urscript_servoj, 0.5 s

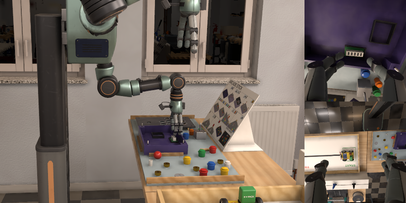R joints 28 98 125 -67 109 127, 329 -400 534, 0 0 -100, 0 100 0, 126, tips 0 -75 146, 12 74 147, -12 74 147. L joints 1 1 97 1 -99 -85, 426 244 71, 0 0 -100, -9 100 0, 55, tips 0 37 146, 12 -35 147, -12 -35 147. Torso joints 906. Base. Camera 69 -1576 649, 13 96 -23, 99 -13 2
servoj([0.4949, 1.7022, 2.1876, -1.1710, 1.8982, 2.2208]) # right
rq_move(0) # right
set_thumb([0.000, -0.075, 0.146]) # right
set_index([0.012, 0.074, 0.147]) # right
set_middle([-0.012, 0.074, 0.147]) # right
servoj([0.0255, 0.0238, 1.7016, 0.0245, -1.7263, -1.4760]) # left
rq_move(144) # left
set_thumb([0.000, 0.037, 0.146]) # left
set_index([0.012, -0.035, 0.147]) # left
set_middle([-0.012, -0.035, 0.147]) # left
set_torso([0.906])
set_base([0.000, 0.000, 0.0000])

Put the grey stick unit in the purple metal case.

servoj([0.5039, 1.6877, 2.1886, -1.1758, 1.9121, 2.2270]) # right
servoj([0.3019, 0.1053, 1.4829, 0.1033, -1.7798, -0.5343]) # left
rq_move(89) # left
set_thumb([0.000, 0.051, 0.146]) # left
set_index([0.012, -0.049, 0.147]) # left
set_middle([-0.012, -0.049, 0.146]) # left
set_base([0.000, 0.000, -0.0001])
